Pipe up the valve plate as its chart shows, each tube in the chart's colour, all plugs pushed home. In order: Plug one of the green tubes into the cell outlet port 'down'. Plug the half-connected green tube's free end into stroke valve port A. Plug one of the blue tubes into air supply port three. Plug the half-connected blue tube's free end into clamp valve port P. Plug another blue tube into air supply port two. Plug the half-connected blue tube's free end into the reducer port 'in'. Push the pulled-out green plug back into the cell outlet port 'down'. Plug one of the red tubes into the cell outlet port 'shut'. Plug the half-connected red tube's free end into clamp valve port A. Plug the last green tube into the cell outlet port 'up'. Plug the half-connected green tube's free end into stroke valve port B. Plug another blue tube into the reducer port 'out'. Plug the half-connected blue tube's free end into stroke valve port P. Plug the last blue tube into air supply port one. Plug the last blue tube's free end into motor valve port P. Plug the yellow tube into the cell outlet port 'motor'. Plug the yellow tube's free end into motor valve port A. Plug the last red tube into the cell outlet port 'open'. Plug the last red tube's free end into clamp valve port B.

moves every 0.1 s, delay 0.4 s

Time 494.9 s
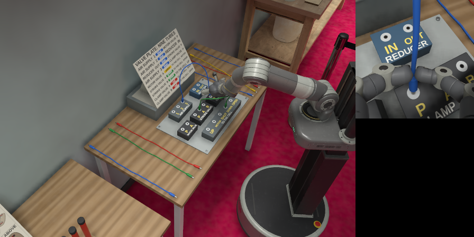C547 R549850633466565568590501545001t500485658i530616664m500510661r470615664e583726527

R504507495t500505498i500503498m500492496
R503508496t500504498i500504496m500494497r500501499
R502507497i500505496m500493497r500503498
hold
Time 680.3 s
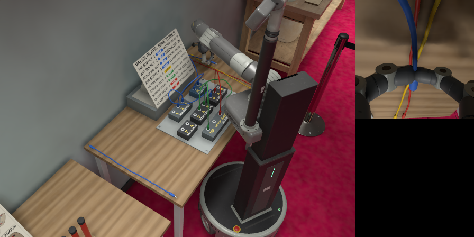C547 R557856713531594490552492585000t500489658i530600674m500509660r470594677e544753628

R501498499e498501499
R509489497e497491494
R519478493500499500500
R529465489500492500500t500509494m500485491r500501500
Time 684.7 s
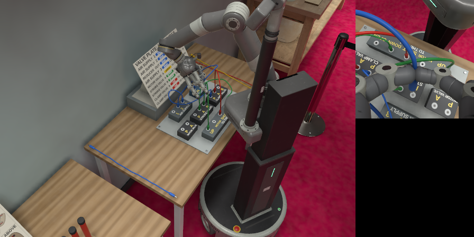C547 R534801588573568491488499401000t500489658i530595677m500508660r470594677e551692568

R500546500
R500535500
R500524500e490512500
R500512500
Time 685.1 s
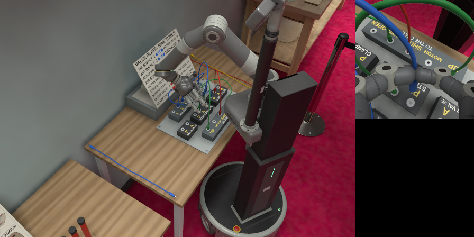C547 R535828588577563495494500400000t500489658i530595677m500508660r470595676e535707570

hold
Rm500474481r500499500
Rt500513491i500498500m500479486r500497501
R500500500500500501500t500510493i500497501m500483490r500495502
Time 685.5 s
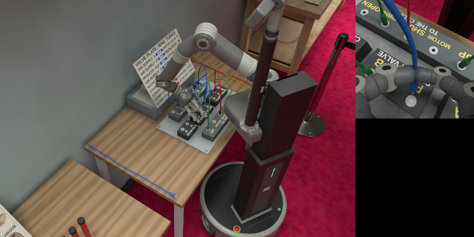C547 R535843588577564495493500400000t500489658i530595677m500508660r470595677e530714571

Rt500508495m500486492r500497501
Ri500499500r500499500
Ri500501500r500502499
Ri500501499r500503499
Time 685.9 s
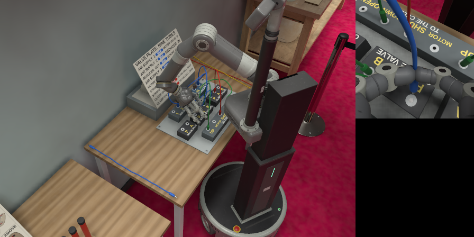C547 R535843588576565495493500400000t500489658i530594677m500508660r470593677e530714571

R500500500i500502499r500503499
R499505501
R497512503
R496514503
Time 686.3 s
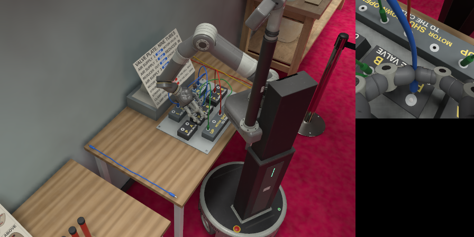C547 R535843588576565495493500400000t500489658i530593677m500508660r470592677e530714571

R497514502t500510494m500485491
R498512501t500511493m500482489
R498510501t500513491m500480486
R498507501t500515490m500477484
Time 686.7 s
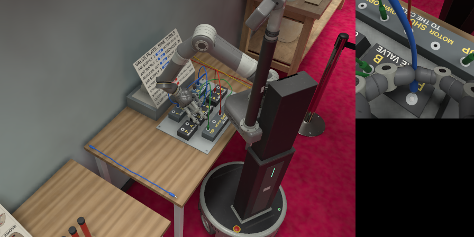C547 R534846589576565495493500400000t500489658i530594677m500508660r470594677e528717572

R497508500t500516489m500475482
R493506500t500518488m500473480
R489503500
R487503500
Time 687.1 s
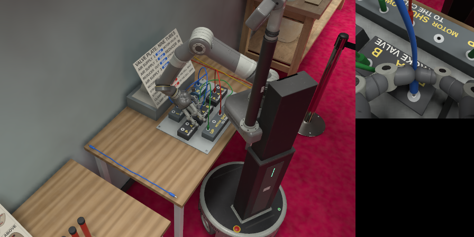C547 R533850589576565495493500400000t500489658i530594677m500508660r470594677e526720573

R487503500
R489504499
R491505499
R494504500
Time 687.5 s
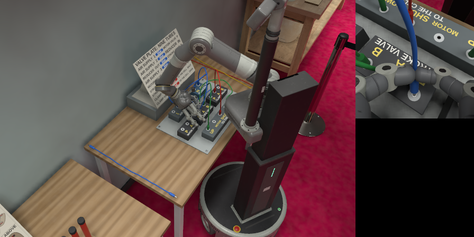C547 R532849589576565495493500400000t500489658i530594677m500508660r470594677e526720573

R496504500
R495504499
R495504499
R497504500
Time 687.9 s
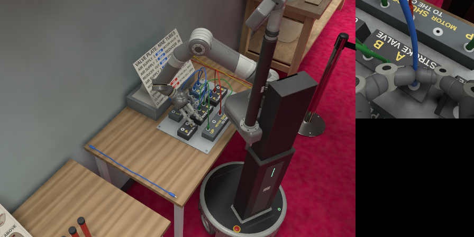C547 R528849589575565495493500400000t500489658i530594677m500508660r470594677e525722573

hold
hold
hold
R500505500
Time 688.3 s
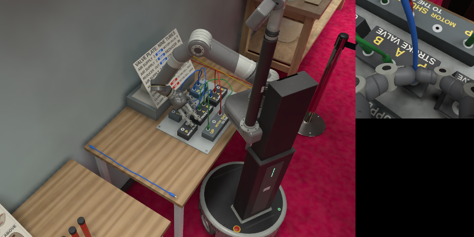C547 R526850589576565495493500400000t500489658i530594677m500508660r470594677e525722573

R501507500
R501508500
R500508500
R500509500
